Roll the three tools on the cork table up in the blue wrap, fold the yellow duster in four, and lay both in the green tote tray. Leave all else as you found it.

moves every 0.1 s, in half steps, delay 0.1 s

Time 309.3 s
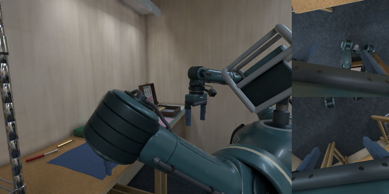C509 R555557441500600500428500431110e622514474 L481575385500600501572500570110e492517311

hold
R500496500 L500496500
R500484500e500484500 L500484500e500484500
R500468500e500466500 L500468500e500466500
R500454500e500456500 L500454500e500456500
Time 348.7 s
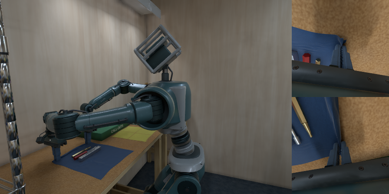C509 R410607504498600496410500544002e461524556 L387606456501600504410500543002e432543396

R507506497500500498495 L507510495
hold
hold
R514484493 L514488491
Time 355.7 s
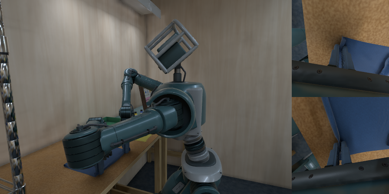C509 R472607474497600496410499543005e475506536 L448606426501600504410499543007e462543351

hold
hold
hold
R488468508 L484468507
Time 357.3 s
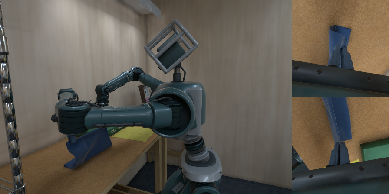C509 R436579492496600497410498543002e483503550 L411578444500600505410498543006e447531376

R429552534507500516500 L430554530507500516500
R445556527507500514500 L444558525505500515500
R459556520505500513500 L457556517505500513500
R470554514506500511500 L469556512503500513500
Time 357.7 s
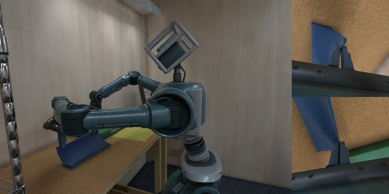C509 R421589499487599501410487543002e478509549 L396588451490599510411487543006e445536384

R477554511506500511500 L476558509504500511500
R479558510506500511500 L480558508504500511500
R484556507504500509500e488518487 L484556507504500509500
R493536503503500507500 L489536502503498507500
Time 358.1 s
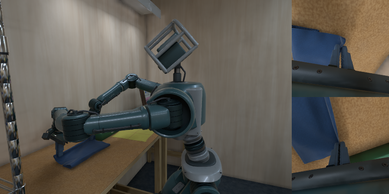C509 R415600502479598505412479542002e476515547 L391600454483598512412479543006e445542387

R498514500 L496514499
hold
hold
hold
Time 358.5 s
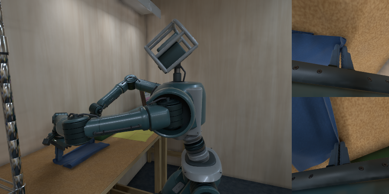C509 R414605502476597506412476542002e475516546 L389604455480597514412476542006e445544387

R495498503500500500522 L494500501500500500518
R488496508500502500530 L487496505500500500525
R477484511 L477484511
R475468511498500500540 L475468513500500500539
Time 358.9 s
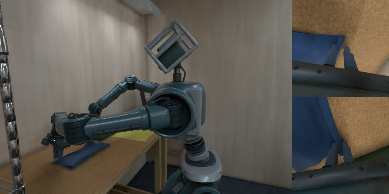C509 R412604503476597506413476542018e474516546 L387604455480597514412476542023e445544388

R503444497495498495535 L504444501499502494500
R542432476492500488540 L545430483497502487538
R586446451488500479534 L590444462493500476500
R609472439484500472530 L615472451491500467525e513478441
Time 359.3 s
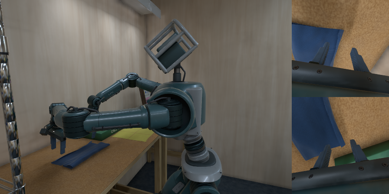C509 R416592501482598501411483543054e477512548 L392592454486598512411482543059e444539388

R588490451485498476500 L592490460493500474500
R553496471491498486500e507494508 L556496475496500483500
R525500487495500493500 L527500489
hold
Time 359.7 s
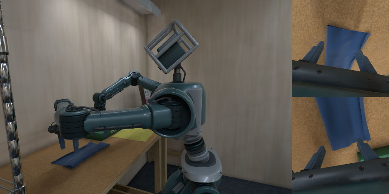C509 R432590492496600493410499543079e480510551 L409589447502600508410499543079e446536378

L502502498
hold
R500504500 L500504500
R502526498 L502526498
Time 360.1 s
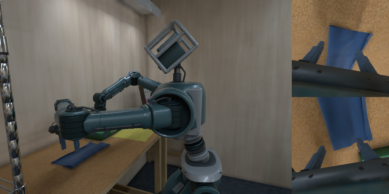C509 R433590492497600492410500543079e480509551 L409589446503600508410499543079e447536378

R502550498 L507550497
R502556498 L507554497
R500548498 L504548499
R502542500 L502542498
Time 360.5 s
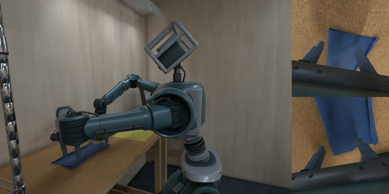C509 R433598491497600492410500543079e478513550 L410598446503600508410499543079e447540377

R500538500 L500538500
R500528500 L500530500
R500518500 L500518500
L500508500
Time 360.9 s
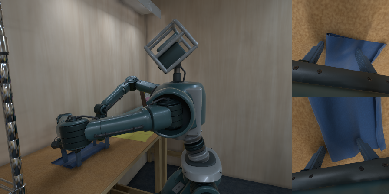C509 R433606491497600492410500543079e476518549 L410606446503600508410499543079e447544378

R500504502
hold
hold
R500504502500500498487 L500504500500500498487
hold
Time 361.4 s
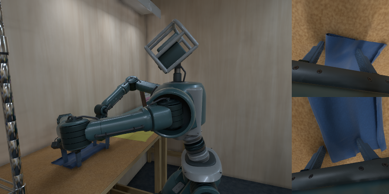C509 R433607491496600492410500543079e476518549 L410606446502600508410499543079e447544377

hold
R502504498 L502504498498500498500
hold
hold
R502504498498500498490 L502504498498500498490
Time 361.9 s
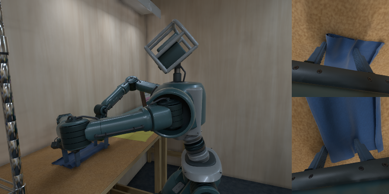C509 R433607492496600493410500543067e476518549 L410606446502600508410499543066e447544378

R502504498498500498490 L502504498498500498490
R502504500500500498490 L502506498500500498490
L502506498500500498496
hold
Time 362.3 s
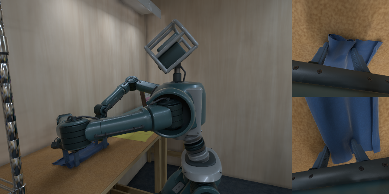C509 R433607491496600493410500543053e476518549 L410606446502600509410498543053e447544377

hold
R504504499498500500490 L502504498498500498490
R502504498498500500490 L502504498498500498490
R502504500500500498495 L502506498498500498496
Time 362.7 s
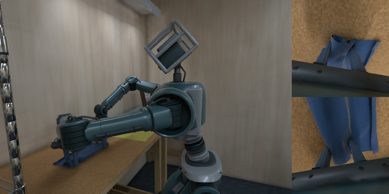C509 R433607491496600492410499543044e476518549 L410606446502600508410499543043e447544377

hold
R502504500 L502506498498500498497
hold
hold
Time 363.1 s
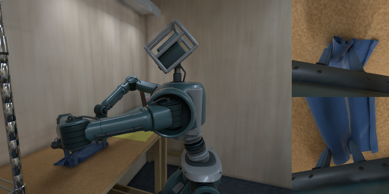C509 R433607491496600493410499543043e476518549 L410606446502600508410499543038e447544378

hold
R502504500498500498490 L502506498498500498490
R502504500498500498490
R502504500500500498495 L502506498500500498497
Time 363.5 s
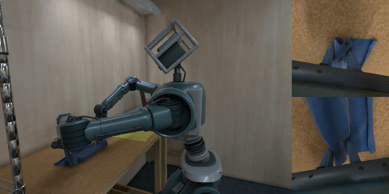C509 R433607491496600492410500543030e476518549 L410606446502600508410499543028e447544378

hold
hold
hold
R502504500498500500490 L502506498498500498490
R502504500498500500490 L502506498498500498490
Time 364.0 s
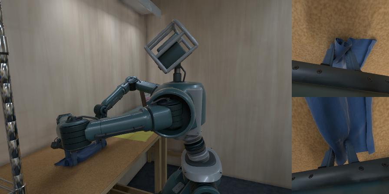C509 R433607491496600493410500543026e476518549 L410606446502600508410498543026e447544377

R504504501500500498495 L503506497498500498495
hold
R502504500
hold
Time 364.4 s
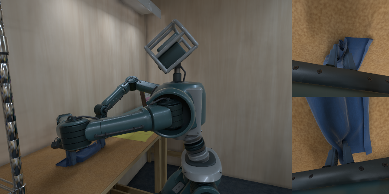C509 R433607491496600492410500543013e476518549 L410606446503600508410499543013e447544378

hold
R502504500500500498493 L503506497498500498493
R502504500500500498493 L503506497498500498493
L501506496
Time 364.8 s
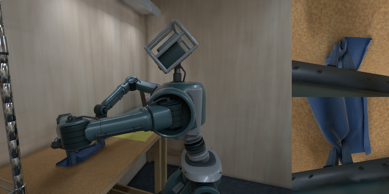C509 R433607491496600492410500543008e476518549 L410606446503600508410499543006e447544378

hold
hold
L499506496498500500490
hold
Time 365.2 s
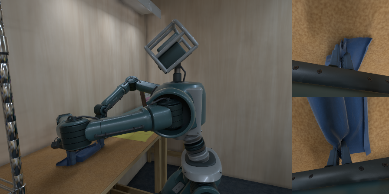C509 R433607491496600492410500543007e476518549 L410606446503600508410499543005e447544378

hold
hold
hold
hold
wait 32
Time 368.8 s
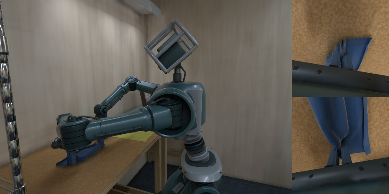C509 R433607491496600492410500543007e476518549 L410606446503600508410499544004e447544378

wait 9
R502472502e506482501 L498474498
R502442500e515464507 L497442497
R502422498e519458508 L498422500
R507424497e519460508 L502424498
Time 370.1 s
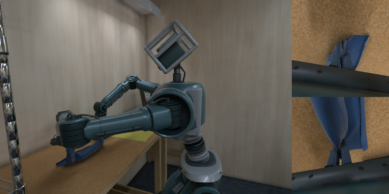C509 R433601491497600493410500543007e477515550 L410600446503600507410500543004e447541378

R513430495 L511430494
R519440490 L518438492
R516458491 L516458493
R505478497 L505478497
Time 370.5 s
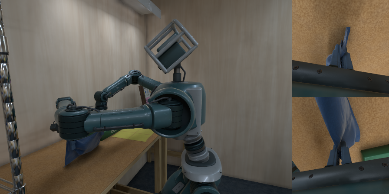C509 R436586490497600493410500543006e481507551 L412585445503600508410500543004e447535375

R484510509 L482508508
R466534517 L464534517
R457548521 L457548521
R454546523 L457546521
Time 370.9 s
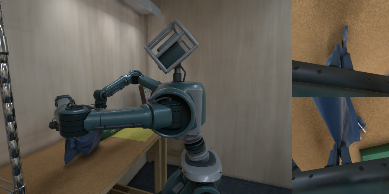C509 R433587491497600493410500543006e480508551 L409586446504600507410500543004e447535378

R457542521 L457544521
R459540522 L457542519
R459538520 L459538520
R461534520 L461532518502500502500
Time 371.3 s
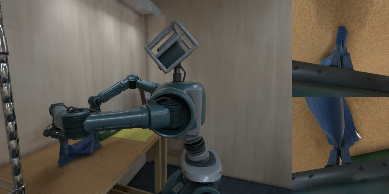C509 R423596496497600493410501543006e476516549 L400596451504600507410500543004e444540388

R463530519501500504500 L464528517503500505500
R470526516504500511500 L468524514504500511500
R484516507513500527500e503476495 L484518507511500527500
R500506498519502543500 L500510500517498543500
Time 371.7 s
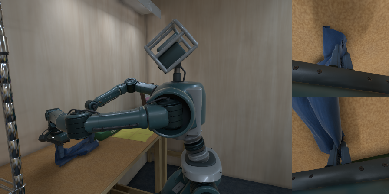C509 R416603500494600494410497543006e474521548 L392602454500600509410496544004e443543395

R509498494523500554500 L512502492523498554500
R514500493526500559500 L514500493526500559500
R516502493526500559500e494472460 L515498495528502559500
R516502491524500558500e484522478 L517498496526502559500
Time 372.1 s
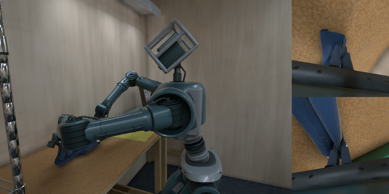C509 R417603500458590510418458539006e476509543 L393603453464590523418457539004e448545375

R510500492519500547500e482544496 L515496499521502545500
R503500495 L508496502
R500502500503502507500 L500498500503500507500
hold
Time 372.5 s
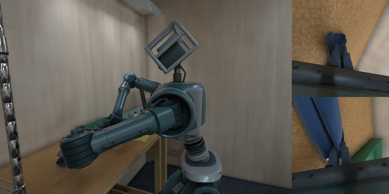C509 R419603498432571520436430531006e473513540 L396603453439571536436430532004e455550364

hold
R498504502500500498500
hold
hold
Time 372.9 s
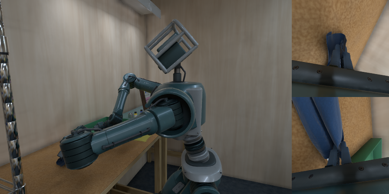C509 R419603498431570520437429532006e473513540 L396603453438570536437429532004e455550363

hold
hold
R500502502500502498514 L498498502500500500516
R502496500500502498516e500510508 L502494500500500500518
R516480493 L518478492
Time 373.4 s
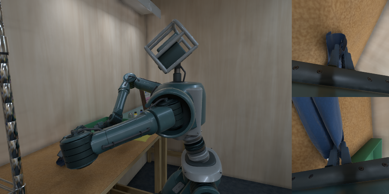C509 R419603498432570520436429531006e473513540 L396602453439570536437429532012e455550364

R532464486500502498522 L532460482500500498512
R532452486499500496500 L530454482497500495500
R524456495495500487538 L521458488493500486516
R511468506488502469500 L509466496484498470500
